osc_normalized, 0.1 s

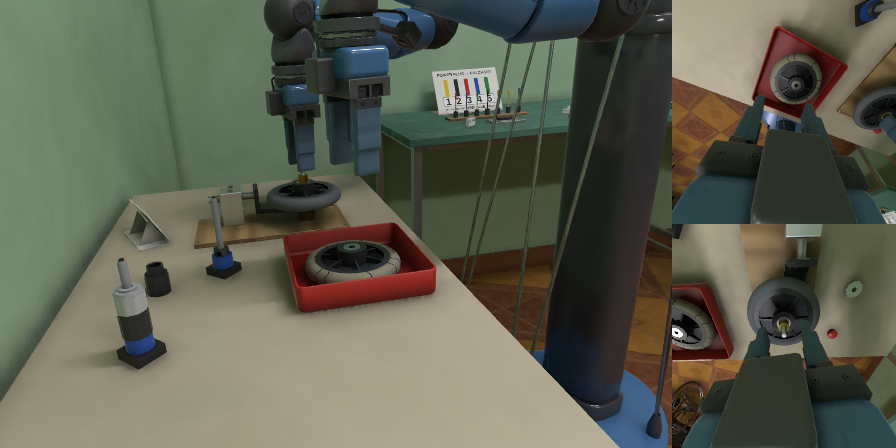R 473 -121 111, 0 0 -100, -8 -100 0, 46. L 500 129 165, 0 0 -100, 0 -100 0, 54. Base. Camera 754 642 298, -38 -86 -35, -90 42 -6

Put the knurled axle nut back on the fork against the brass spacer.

[-0.001, -0.062, 0.052, 0.001, -0.002, 0.080, 0.03, 0.000, 0.000, 0.000, 0.000, 0.000, 0.000, -0.16, 0.000, 0.000, 0.000]
